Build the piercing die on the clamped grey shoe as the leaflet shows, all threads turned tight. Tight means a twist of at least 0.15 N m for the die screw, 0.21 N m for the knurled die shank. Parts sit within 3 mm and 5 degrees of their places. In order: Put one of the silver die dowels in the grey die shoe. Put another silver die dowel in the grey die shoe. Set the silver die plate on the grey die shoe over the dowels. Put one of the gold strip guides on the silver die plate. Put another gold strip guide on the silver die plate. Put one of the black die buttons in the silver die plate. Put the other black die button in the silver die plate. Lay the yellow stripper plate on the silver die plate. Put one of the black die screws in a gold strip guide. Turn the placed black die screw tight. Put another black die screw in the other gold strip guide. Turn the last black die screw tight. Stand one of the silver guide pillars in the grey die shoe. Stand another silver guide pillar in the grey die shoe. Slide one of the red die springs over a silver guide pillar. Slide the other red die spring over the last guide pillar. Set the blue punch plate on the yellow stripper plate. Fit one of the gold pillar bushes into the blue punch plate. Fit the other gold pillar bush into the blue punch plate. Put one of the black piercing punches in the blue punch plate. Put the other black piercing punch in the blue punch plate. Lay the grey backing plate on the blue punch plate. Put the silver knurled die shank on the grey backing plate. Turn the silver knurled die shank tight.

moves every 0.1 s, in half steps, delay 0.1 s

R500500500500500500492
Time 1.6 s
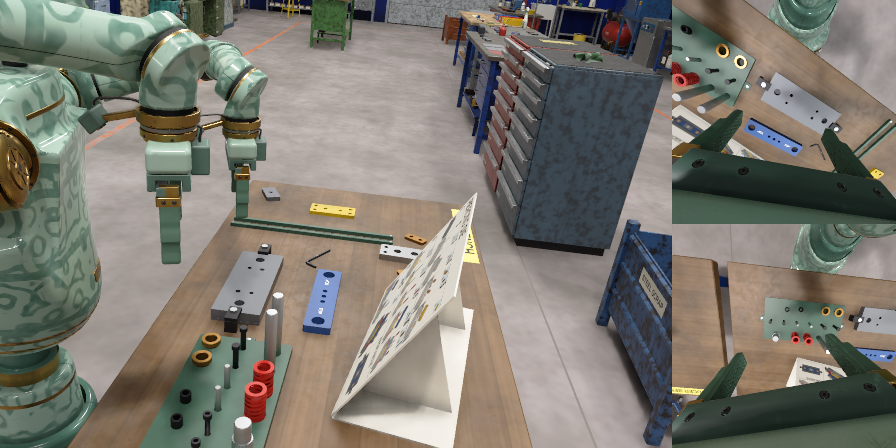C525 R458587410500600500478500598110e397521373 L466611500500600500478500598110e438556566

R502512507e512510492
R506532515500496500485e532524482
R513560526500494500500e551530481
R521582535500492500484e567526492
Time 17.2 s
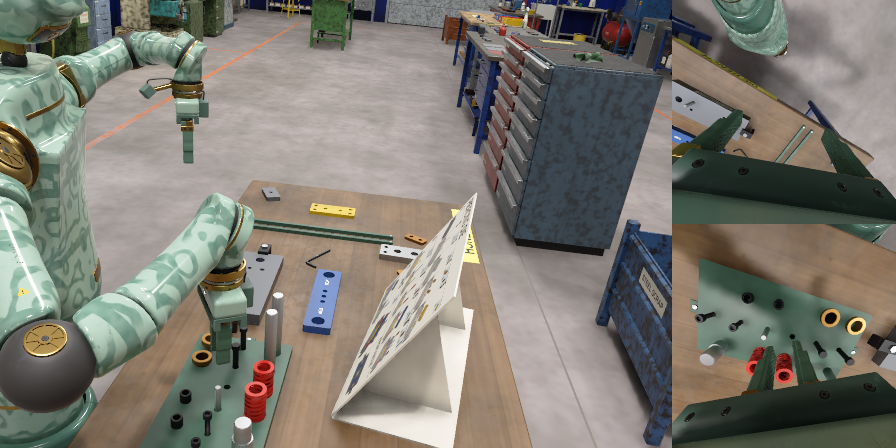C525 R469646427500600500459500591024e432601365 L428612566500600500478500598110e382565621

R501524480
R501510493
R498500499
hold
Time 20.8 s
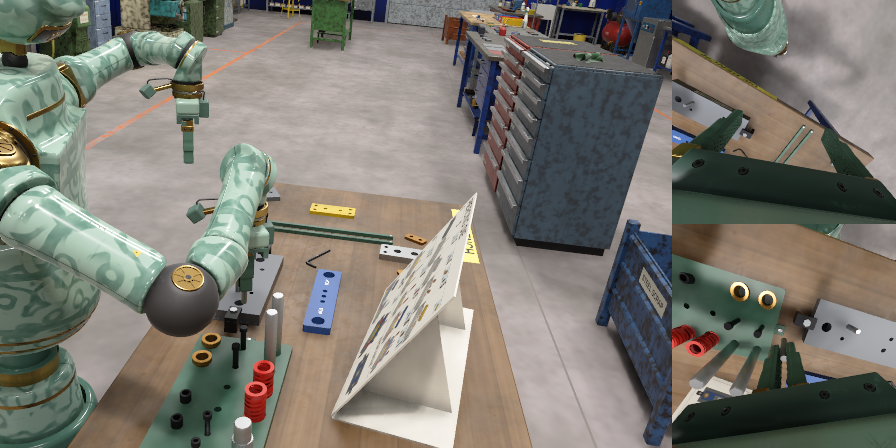C525 R472640480500600499460501592008e463604414 L428612567500600500478500598110e382565621

R504502608e509502601
R502502606e501504602
R504502605503500500500e493504602
R504504605e486502604
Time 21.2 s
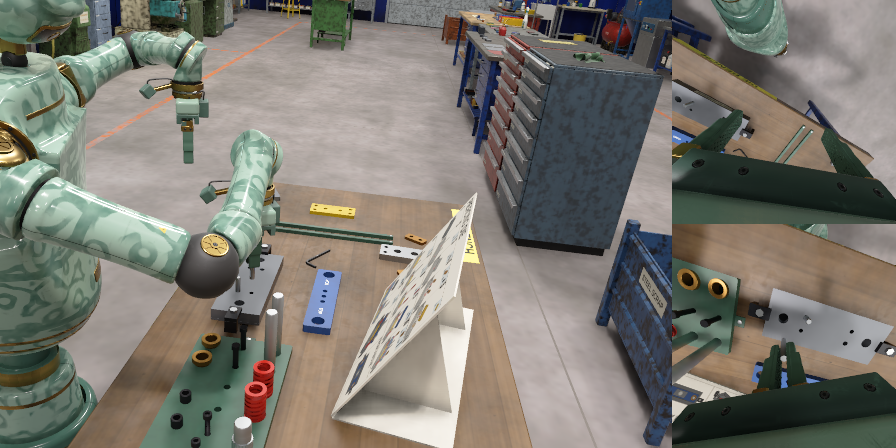C525 R473641503500600499460501592008e464604437 L428612567500600500478500598110e382565621

R505508603502500501500e476504604
R505520601
R502534591
R501544560
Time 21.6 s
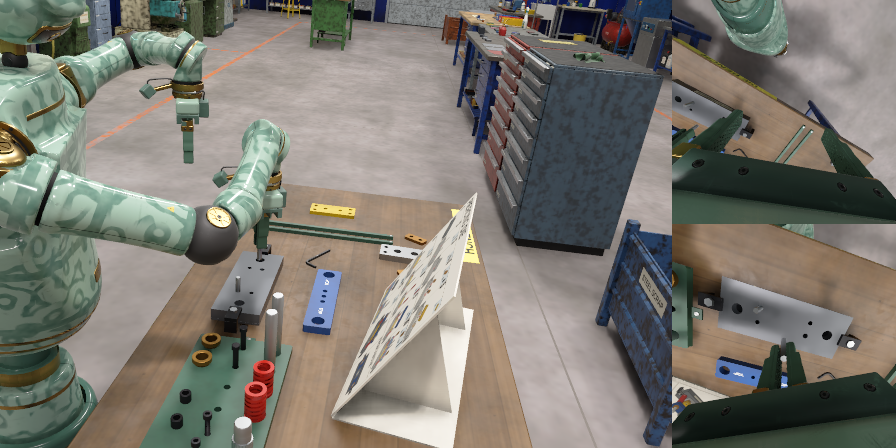C525 R474644525499600499460501592008e457604459 L428612567500600500478500598110e382565621

R500546526
R499532507
hold
hold
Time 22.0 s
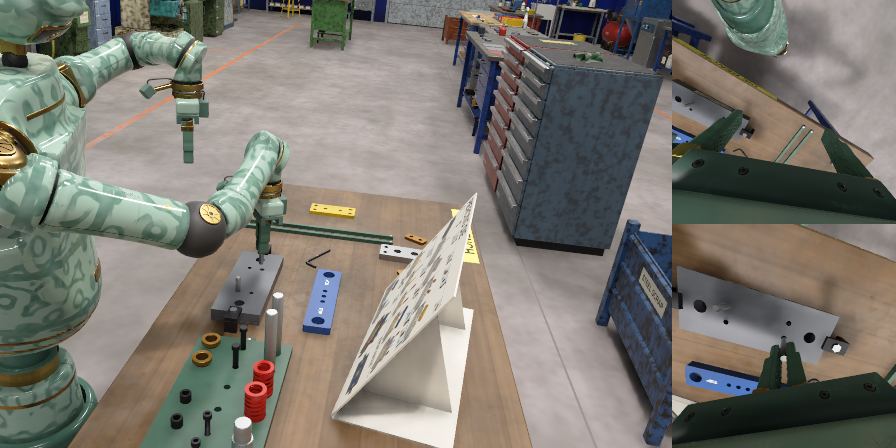C525 R474651531500600500460500592008e454607462 L428612567500600500478500598110e382565621

hold
hold
hold
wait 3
R501502498
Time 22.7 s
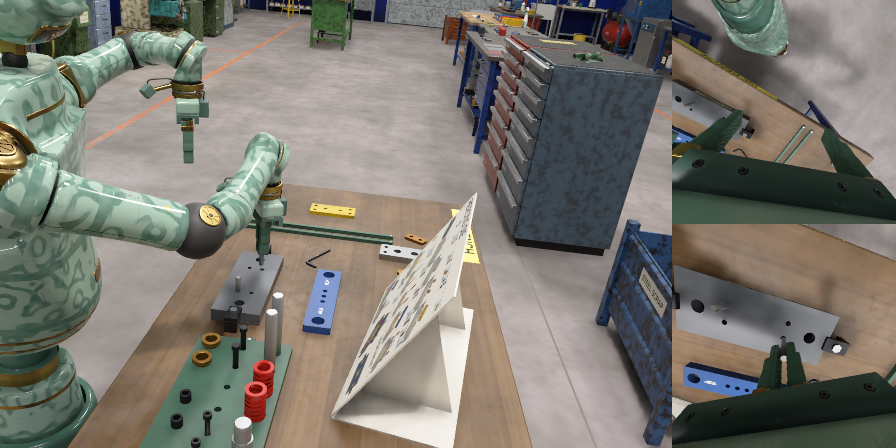C525 R474651531500600500460500592008e454607462 L428612567500600500478500598110e382565621

R502506497501500498500
R502510497
R501510498
R501510498
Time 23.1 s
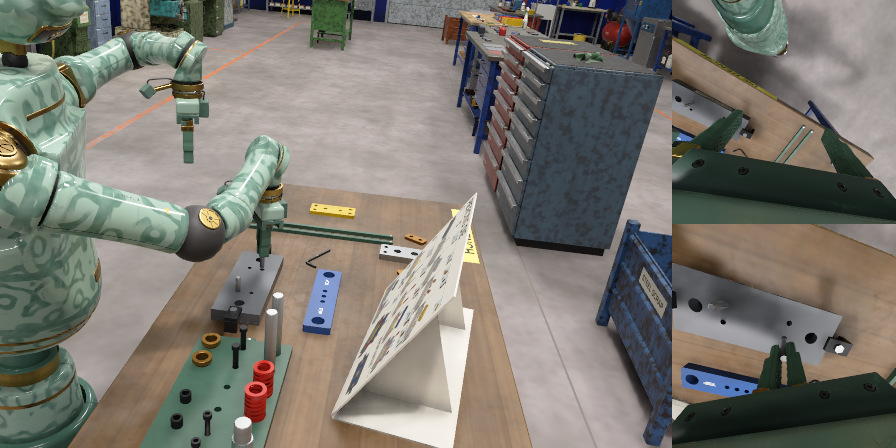C525 R475653530501600500460500592008e454609462 L428612567500600500478500598110e382565621

R500510500
R500510500
R498508499
R498508499
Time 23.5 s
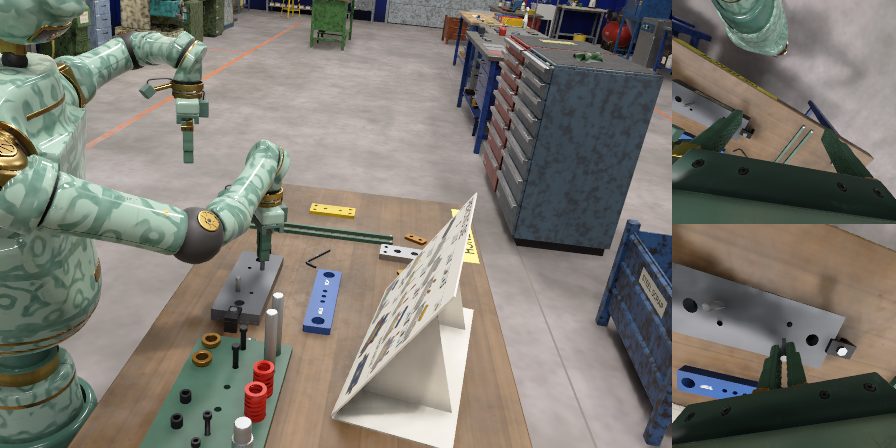C525 R475655531501600501460500592008e453610462 L428612567500600500478500598110e382565621

R500510497
R501510498
R501510498
R498510499
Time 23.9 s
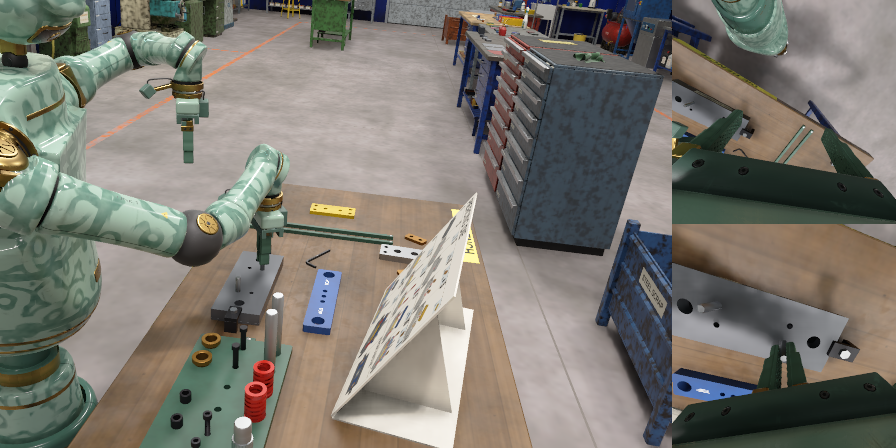C525 R475657531500600501460499592008e453611462 L428612567500600500478500598110e382565621

R498510499
R498510499
R500510497
R500512497
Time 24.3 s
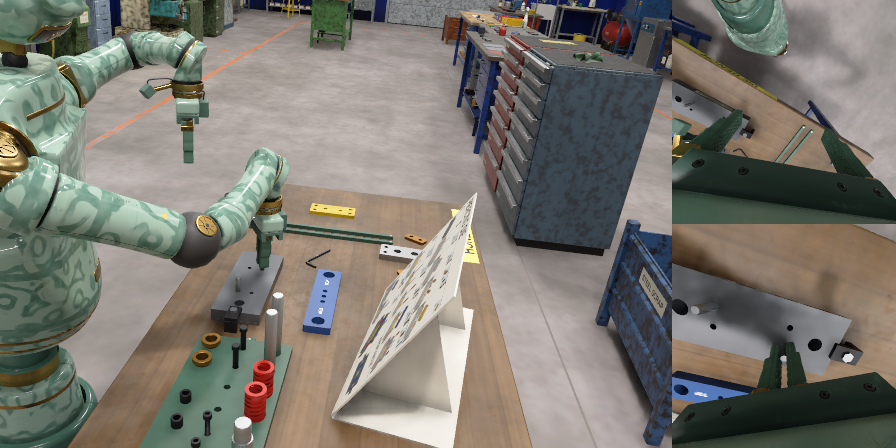C525 R475659531501600501460500592008e452611462 L428612567500600500478500598110e382565621

R500500500500500500500
hold
hold
hold
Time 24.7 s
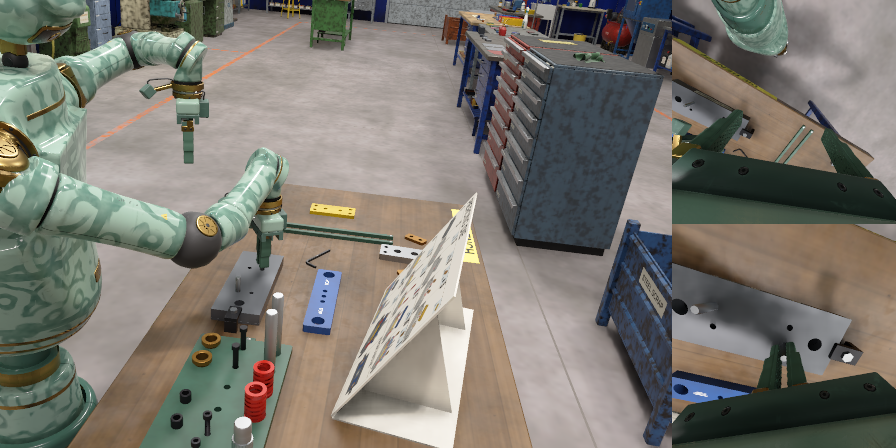C525 R475659531501600501460500592008e453611462 L428612567500600500478500598110e382565621

hold
hold
R500500497500500500510
hold
hold
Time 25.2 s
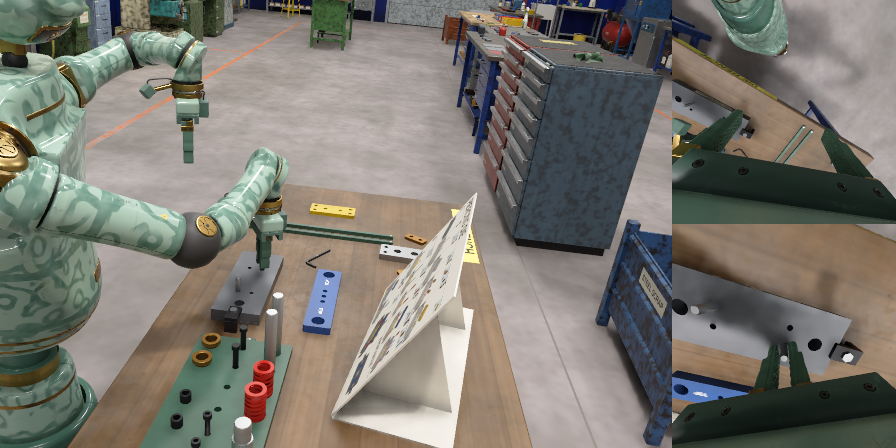C525 R475659531501600501460500592018e453612461 L428612567500600500478500598110e382565621

hold
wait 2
R500480500
R500458497
R495448481
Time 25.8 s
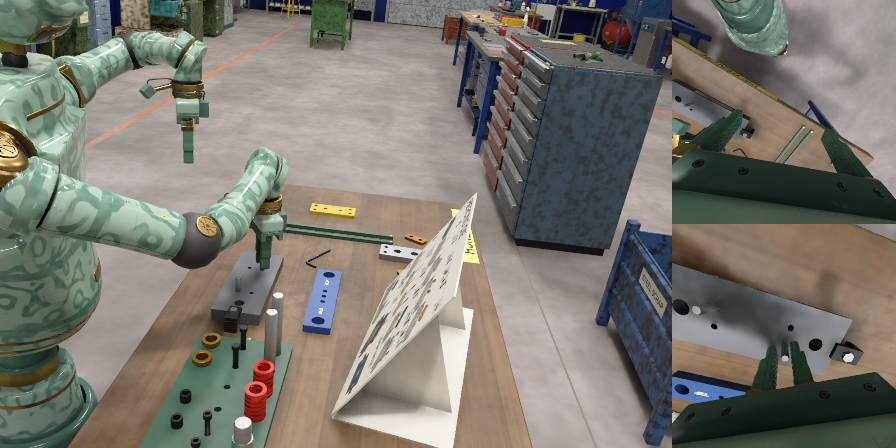C525 R475656530501600501460499592018e454610461 L428612567500600500478500598110e382565621

R489448459
R485458429
R478470406
R474478395e528496394
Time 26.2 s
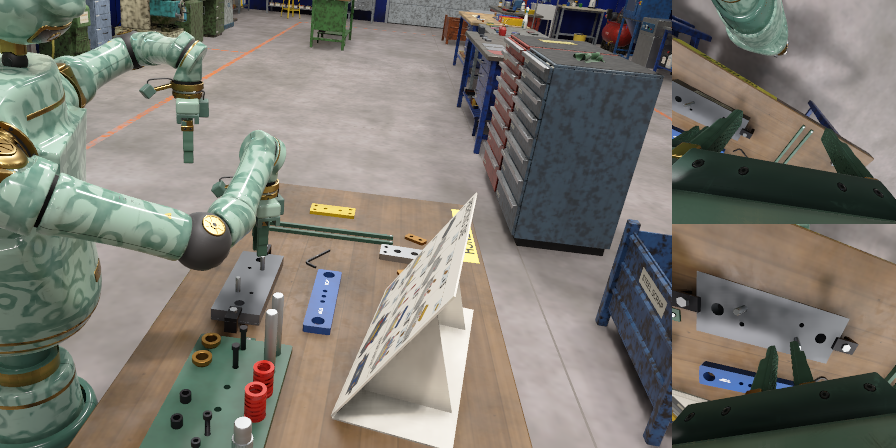C525 R473647522502600501460499592018e459608452 L428612567500600500478500598110e382565621

R472480394e521492397
R472480394499500502500e515488394
R474482395e508482397
R475482393e501480396
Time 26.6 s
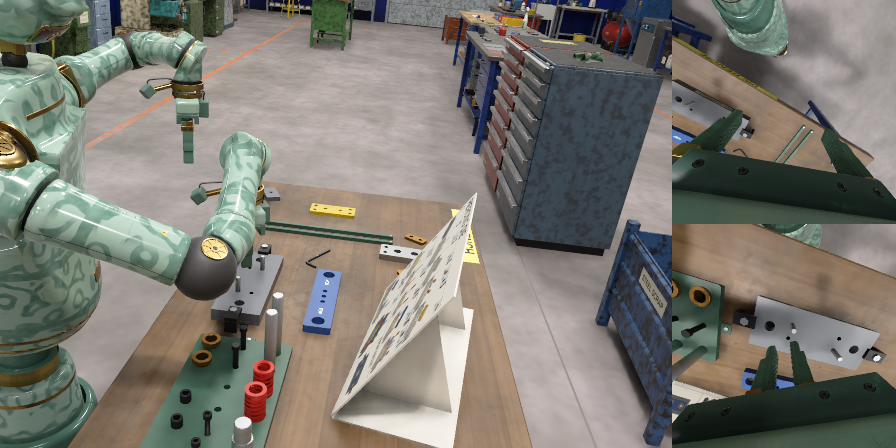C525 R467642497502600502460499592018e464606423 L428612567500600500478500598110e382565621

R473480392e492478397
R472480394e485478396
R472480394e477478397
R472482394e467478397
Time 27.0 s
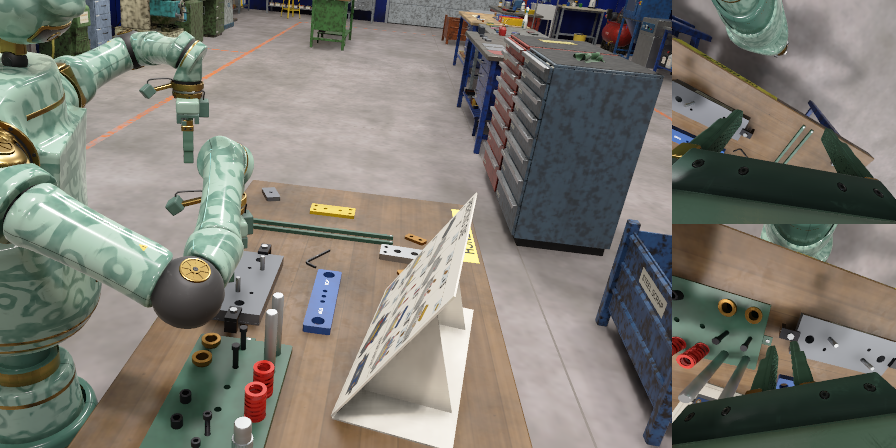C525 R461638475501600502460499592018e460602401 L428612567500600500478500598110e382565621

R474482398e459476401
R477484416497500500500e461480418
R481490437
R490494467
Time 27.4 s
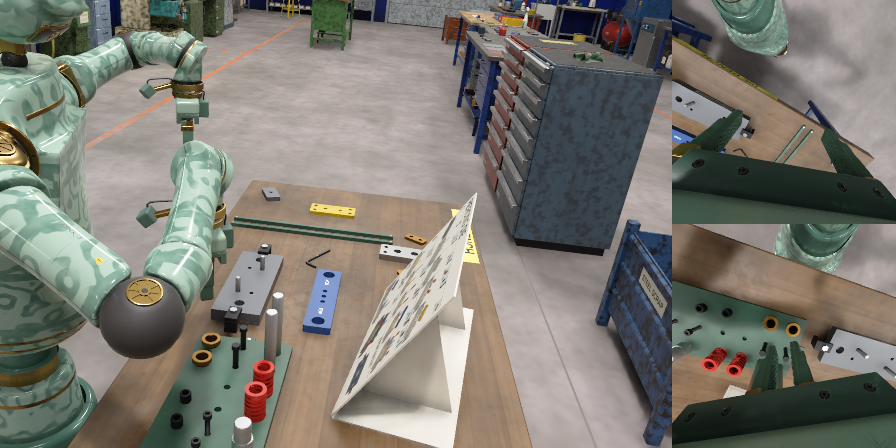C525 R456634455502600502460499592018e452598383 L428612566500600500478500598110e382565621

R497498488
hold
hold
R500498500 L498498499
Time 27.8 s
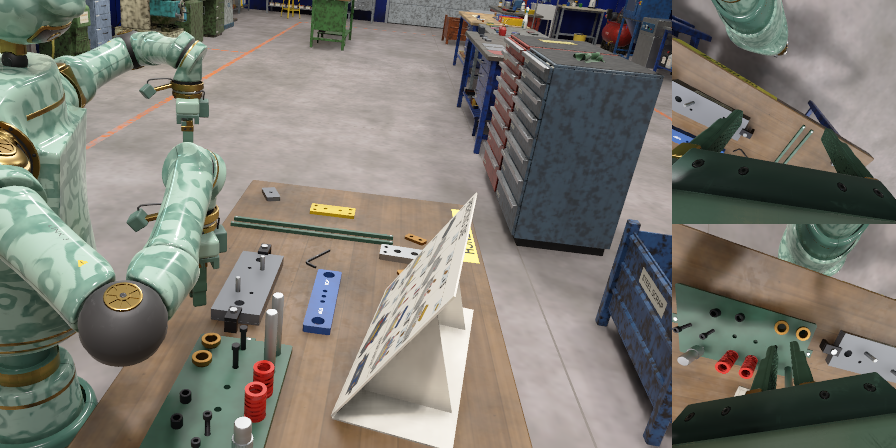C525 R456634452501600501460500592018e451597382 L428612567500600500478500598110e382565621

R499488502e503452492 L498488499e498490499
R499470502e501406486 L497470500e497474498
R498454499e496386486 L497456500e494458498
R497448498e493394489 L497450500e495452496
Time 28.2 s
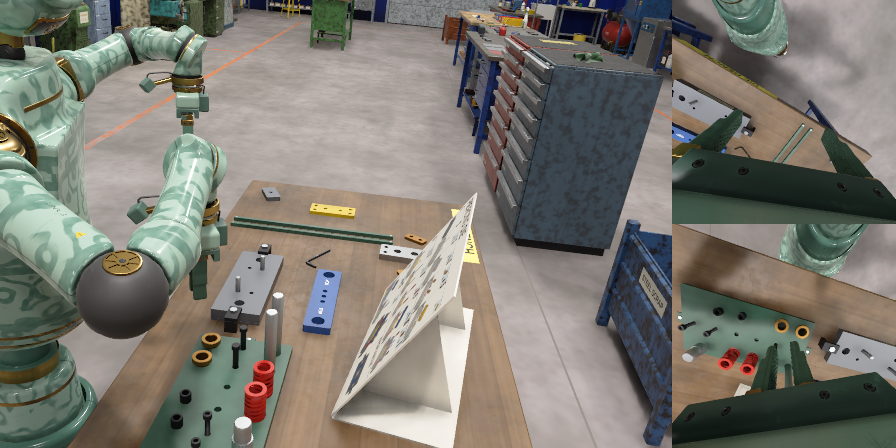C525 R456628452501600500460500591018e452581380 L428606567500600500478500598110e381560621

R498450499e494406495 L498452499e495452496
R502458501e494420498 L501460498e497458498
R502474501e496440499 L503474500e496472499
Re498468499
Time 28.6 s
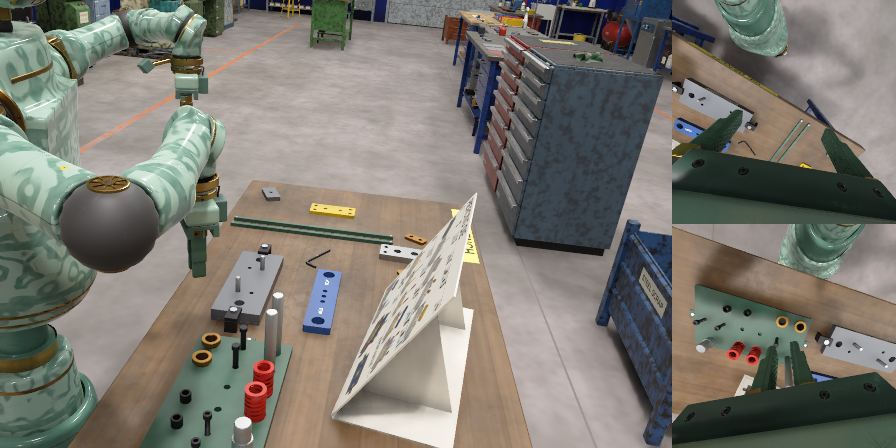C525 R456620452501600501459500591018e450564380 L428597566500600500478500598110e380551620

hold
hold
hold
hold
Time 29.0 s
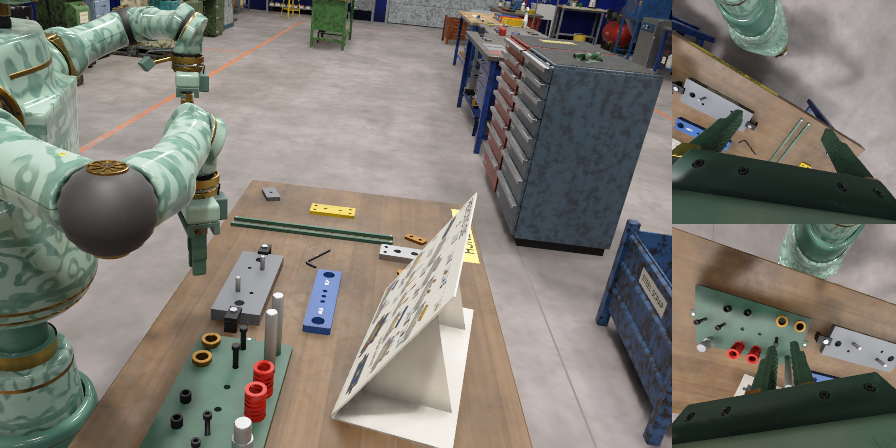C525 R456620452501600501459500591018e450563380 L428598567499600500478500598110e380551620

B501501498
B504507490
B509516478
B514526465
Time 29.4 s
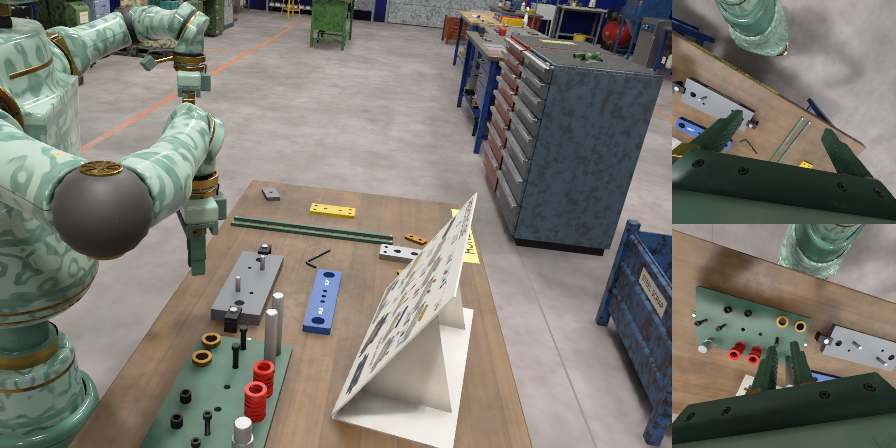C525 R456620452501600501462500593018e448563380 L432597567500600500481500598110e386551623

B519534453
B524541442
B528546434
B530550429
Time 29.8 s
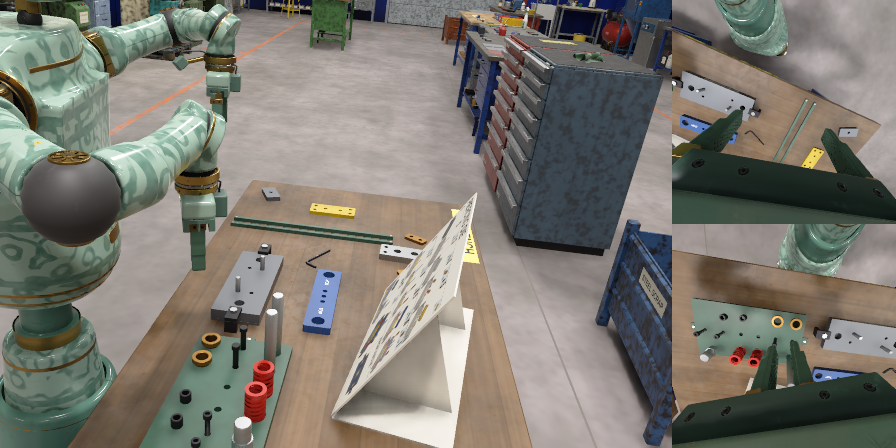C525 R456620457501600501478500598018e437563386 L451597574500600500498500600110e415551636

B532552427
B532552427
B530550429
B528546434
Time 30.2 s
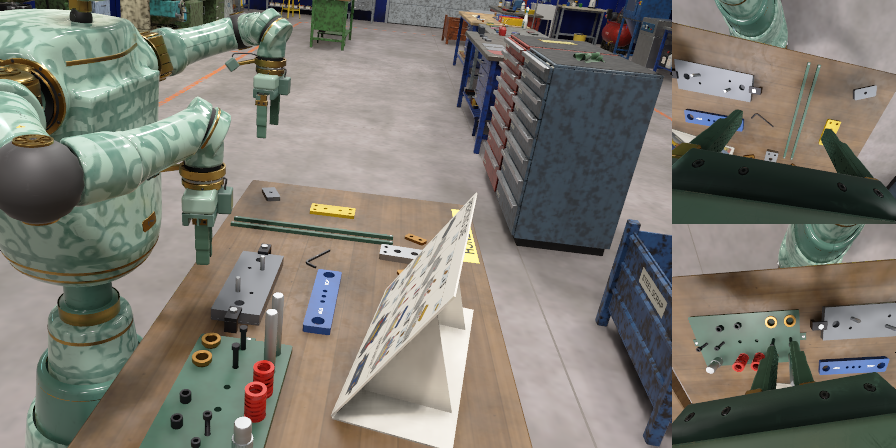C525 R458620462501600500499500600018e424563397 L478598578499600500519500598110e456551645

B525541443
B520534452
B514526464
B509517477
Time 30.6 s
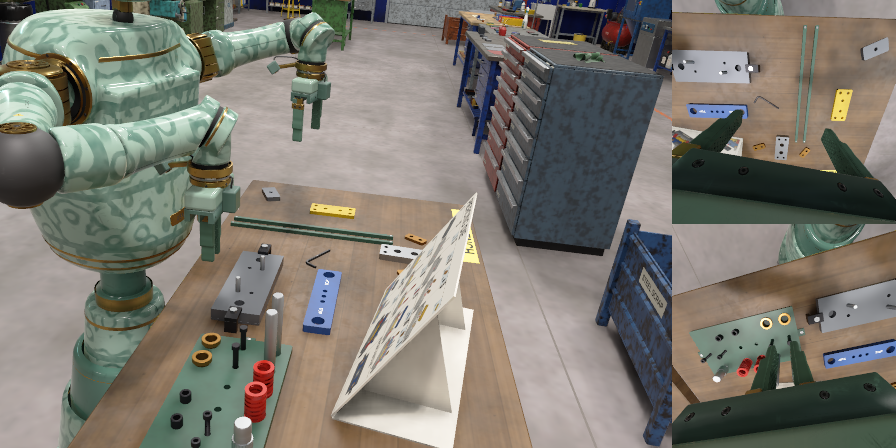C525 R460620465501600500514500599018e416563406 L497598576499600500533500594110e484551647

hold
hold
hold
hold
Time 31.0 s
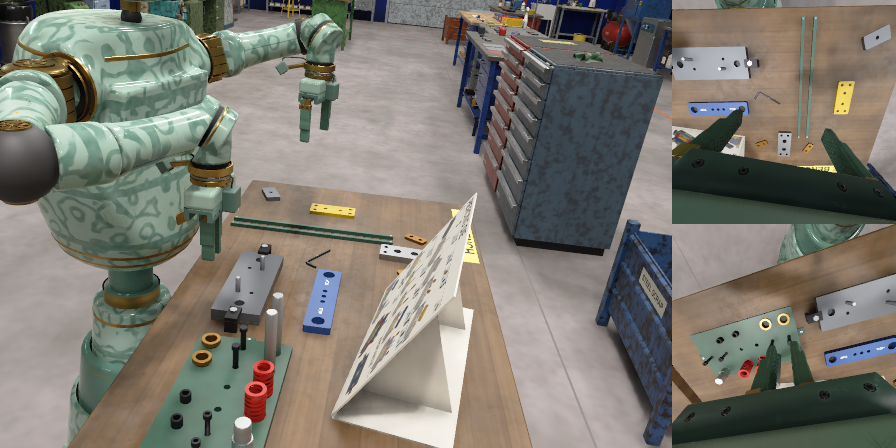C525 R459620465501600500516500599018e415563407 L498597575500600500535500594110e487551647

hold
hold
hold
hold
